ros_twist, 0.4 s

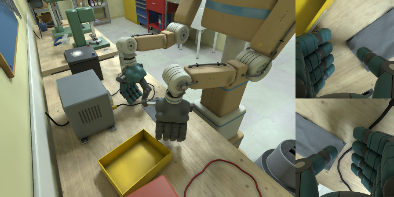R 536 -102 957, -3 22 -98, 47 -86 -21, 30, tips 0 -29 180, 43 26 183, 14 26 183, -14 26 183, -43 26 183. L 528 156 950, 1 -10 -99, -58 -81 8, 49, tips 0 39 180, 43 -36 184, 14 -36 184, -14 -36 184, -43 -36 184. Camera 823 552 1514, -36 -69 -63, -87 50 -6

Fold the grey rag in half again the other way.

right_twist: {linear: {x: -0.013, y: -0.077, z: 0.112}, angular: {x: -0.01, y: -0.15, z: 0.00}}
right_gripper: {position: 0.030}
right_thumb: {thumb_x: 0.000, thumb_y: 0.000, thumb_z: 0.000}
right_index: {index_x: 0.000, index_y: 0.000, index_z: 0.000}
right_middle: {middle_x: 0.000, middle_y: 0.000, middle_z: 0.000}
right_ring: {ring_x: 0.000, ring_y: 0.000, ring_z: 0.000}
right_little: {little_x: 0.000, little_y: 0.000, little_z: 0.000}
left_twist: {linear: {x: -0.038, y: -0.065, z: 0.094}, angular: {x: -0.26, y: 0.15, z: 0.44}}
left_gripper: {position: 0.050}
left_thumb: {thumb_x: 0.000, thumb_y: 0.000, thumb_z: 0.000}
left_index: {index_x: 0.000, index_y: 0.000, index_z: 0.000}
left_middle: {middle_x: 0.000, middle_y: 0.000, middle_z: 0.000}
left_ring: {ring_x: 0.000, ring_y: 0.000, ring_z: 0.000}
left_little: {little_x: 0.000, little_y: 0.000, little_z: 0.000}
